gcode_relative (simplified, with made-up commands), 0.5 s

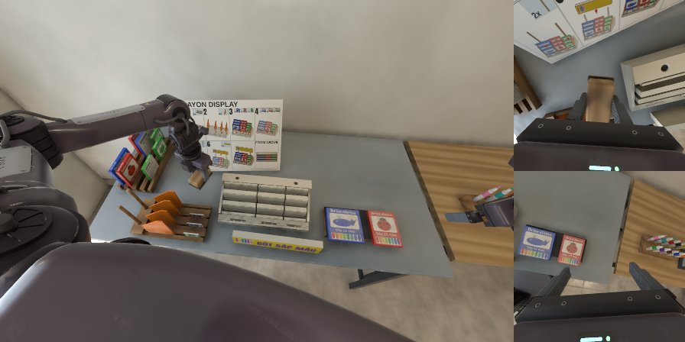R 510 -400 293, 38 0 -92, 52 -82 22, 110. L 443 370 133, 0 0 -100, -12 -99 0, 43. Base. Head 21 55. Camera 122 26 771, 53 20 -82, 36 -93 0

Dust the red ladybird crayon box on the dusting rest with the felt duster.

T1 G91 G1 X0.0 Y-0.6 Z-0.2
T2 G91 G1 X27.2 Y-135.8 Z26.1 A0.2 B-0.1 C-19.5 S33.2
